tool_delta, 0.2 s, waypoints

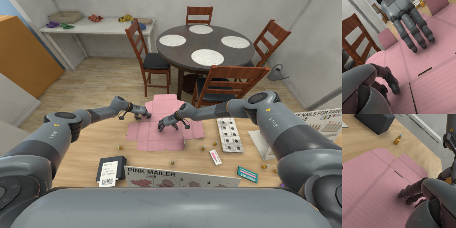R -17 702 376, -3 100 0, -100 -3 -4, 96, tips 17 -11 122, 29 106 123, 6 107 125, -18 107 121. L -200 712 474, 10 99 2, -97 10 -21, 27, tips 16 -16 109, 27 -75 109, 6 -44 75, -13 -40 67. Base. Head 0 54. Camera 719, 0 81 58, 100 0 0

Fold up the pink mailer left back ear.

R500499509503501501500t501503501i500499500m500501501r500500500 L500496489501500500497t501498500i500501500m500500500r500500500 B500500500 E500500
